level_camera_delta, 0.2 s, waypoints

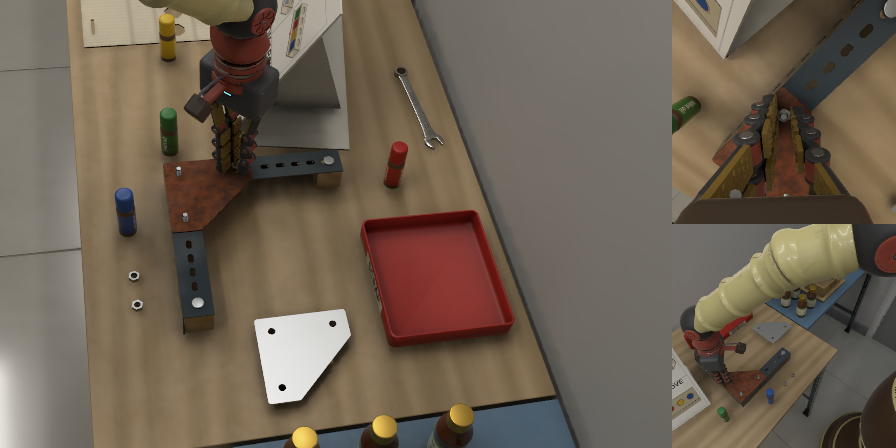R -29 1012 859, 0 100 1, 84 0 -54, 12. Camera 1079, 9 80 60, 99 -11 0

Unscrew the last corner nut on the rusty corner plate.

R501500501500447499488
